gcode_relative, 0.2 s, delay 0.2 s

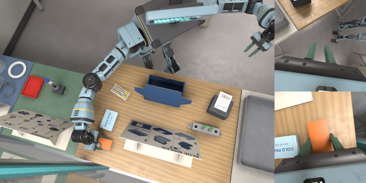R 466 -705 31, 26 27 -93, 73 -68 0, 61. L 459 341 176, 0 -47 -88, -100 -1 0, 30. Base. Camera 730 -493 1337, -32 10 -94, 49 87 -7

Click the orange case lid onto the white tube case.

T1 G91 G1 X-27.1 Y27.3 Z23.9 A0.0 B0.1 C0.2 S51.1
